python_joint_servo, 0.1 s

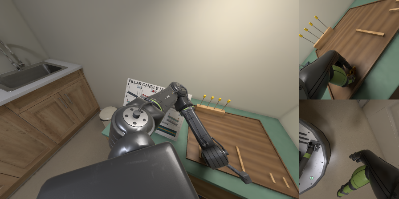R joints 20 27 -108 30 106 -22 22, 123 -333 437, -71 23 -67, 61 -28 -74, 96, tips 15 -12 123, 21 106 124, 4 106 125, -13 107 122, -28 104 102. L joints 71 42 -106 124 29 -94 121, 401 173 844, 0 0 -100, -87 -50 0, 7, tips 15 -30 125, 16 -59 126, 6 -44 75, -10 -40 66, -21 -39 60. Torso joints 451. Base. Head 73 42. Camera 46 80 1427, 22 71 -67, 96 -29 0
right.servo_j([0.342, 0.480, -1.891, 0.521, 1.848, -0.382, 0.377])
right.gripper.move(0.096)
right.move_thumb(0.015, -0.012, 0.123)
right.move_index(0.021, 0.106, 0.124)
right.move_middle(0.004, 0.106, 0.125)
right.move_ring(-0.013, 0.107, 0.122)
right.move_little(-0.028, 0.104, 0.102)
left.servo_j([1.241, 0.725, -1.849, 2.165, 0.509, -1.642, 2.118])
left.gripper.move(0.007)
left.move_thumb(0.015, -0.030, 0.125)
left.move_index(0.016, -0.059, 0.126)
left.move_middle(0.006, -0.044, 0.075)
left.move_ring(-0.010, -0.040, 0.066)
left.move_little(-0.021, -0.039, 0.060)
torso.move(0.451)
base.move(0.000, 0.000, 0.000)
head.move(1.273, 0.730)

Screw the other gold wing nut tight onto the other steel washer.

left.servo_j([1.242, 0.726, -1.848, 2.168, 0.510, -1.644, 2.117])
left.gripper.move(0.000)
left.move_thumb(0.016, -0.036, 0.123)
left.move_index(0.017, -0.052, 0.123)
left.move_middle(0.006, -0.044, 0.074)
